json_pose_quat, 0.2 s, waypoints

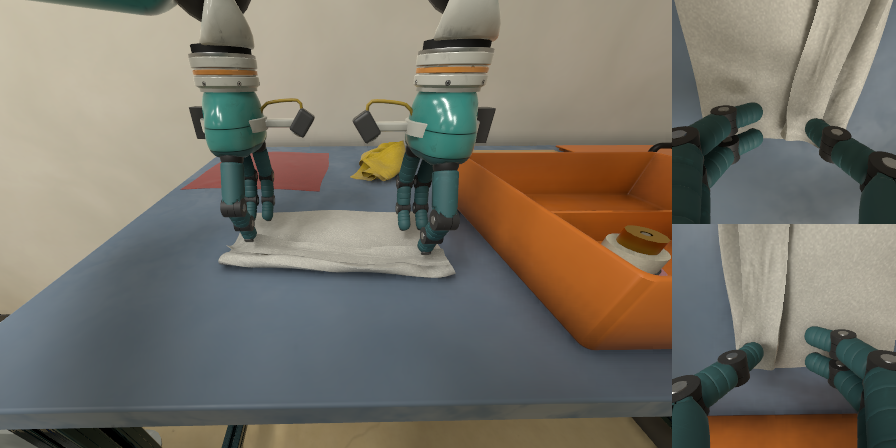R 446 -101 35, -3 -1 -100, 100 2 -3, 32, tips 0 -25 145, 12 24 147, -12 24 147. L 474 106 33, -3 0 -100, -100 -2 3, 33, tips 0 25 145, 12 -24 146, -12 -24 146. Base. Head 0 32. Camera 198 0 199, 85 0 -53, 0 -100 0
{"right": {"position": [0.446, -0.101, 0.035], "rotation": [0.007, -0.702, -0.712, 0.011], "gripper": 0.032, "thumb": [0.000, -0.025, 0.145], "index": [0.012, 0.024, 0.147], "middle": [-0.012, 0.024, 0.147]}, "left": {"position": [0.474, 0.106, 0.033], "rotation": [0.011, 0.716, -0.698, -0.012], "gripper": 0.033, "thumb": [0.000, 0.025, 0.145], "index": [0.012, -0.024, 0.146], "middle": [-0.012, -0.024, 0.146]}, "base": [0.000, 0.000, 0.000], "head": [-0.001, 0.560]}

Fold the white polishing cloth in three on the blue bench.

{"right": {"position": [0.445, -0.101, 0.031], "rotation": [0.003, -0.702, -0.712, 0.006], "thumb": [0.000, -0.025, 0.146], "middle": [-0.012, 0.025, 0.147]}, "left": {"position": [0.474, 0.105, 0.031], "rotation": [0.012, 0.716, -0.698, -0.012], "middle": [-0.012, -0.025, 0.146]}, "base": [0.000, 0.000, 0.001], "head": [0.001, 0.560]}
